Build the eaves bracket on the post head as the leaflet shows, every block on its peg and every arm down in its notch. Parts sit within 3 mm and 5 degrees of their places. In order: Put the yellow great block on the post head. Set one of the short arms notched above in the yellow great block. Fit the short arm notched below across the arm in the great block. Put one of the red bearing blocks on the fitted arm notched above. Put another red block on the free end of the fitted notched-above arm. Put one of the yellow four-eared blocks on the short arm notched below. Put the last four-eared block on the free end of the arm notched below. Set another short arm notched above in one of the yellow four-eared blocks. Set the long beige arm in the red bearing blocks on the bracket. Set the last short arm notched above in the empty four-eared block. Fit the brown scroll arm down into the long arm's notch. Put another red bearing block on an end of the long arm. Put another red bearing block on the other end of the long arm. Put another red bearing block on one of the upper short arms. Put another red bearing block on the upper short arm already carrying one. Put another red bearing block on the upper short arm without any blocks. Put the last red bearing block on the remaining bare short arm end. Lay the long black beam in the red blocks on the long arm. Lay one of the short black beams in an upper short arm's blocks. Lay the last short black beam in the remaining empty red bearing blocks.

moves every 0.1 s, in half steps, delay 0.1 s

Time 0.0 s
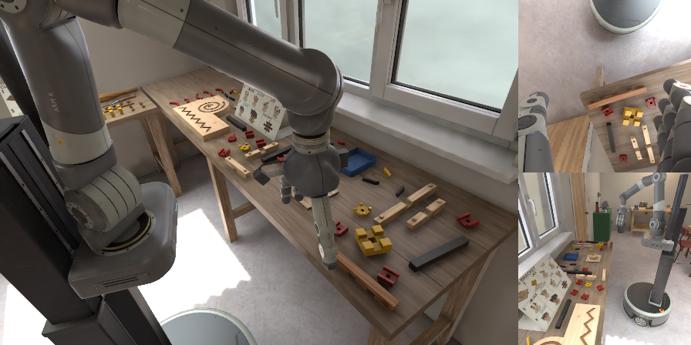C536 R515609357500600500482500598152t500408676i530590678m500590678r470590678e426498367

hold
B503500504
B511500515
B521501530
R505502503 B531501544
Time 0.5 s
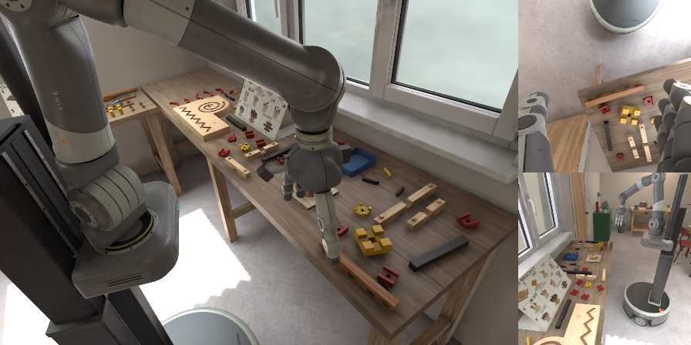C536 R518609361500600500479500598152t500408676i530590678m500590678r470590678e428498368

B539502554
B545503563
R500500503 B550503569
B552503570
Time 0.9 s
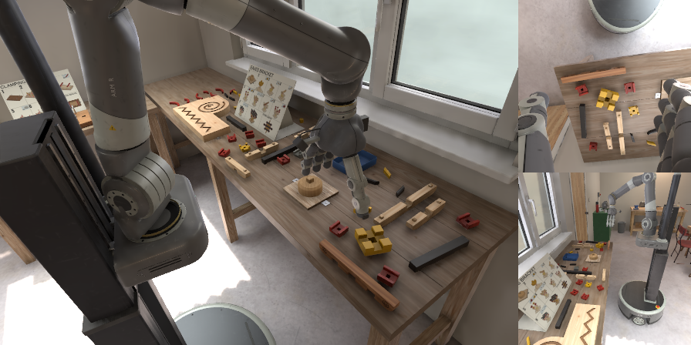C536 R535609388500600500462500592152t500408676i530590678m500590678r470590678e444498378

B551503571
B547503567
B543503560
B536502549
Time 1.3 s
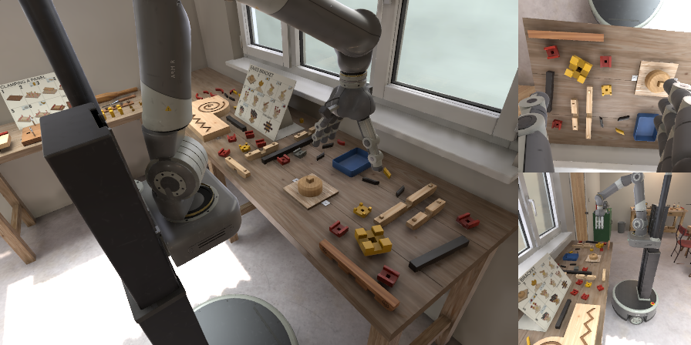C536 R550609428500600500441500581152t500408676i530590678m500590678r470590678e465498399

B527501536
B516501522
R497498495
R499498494
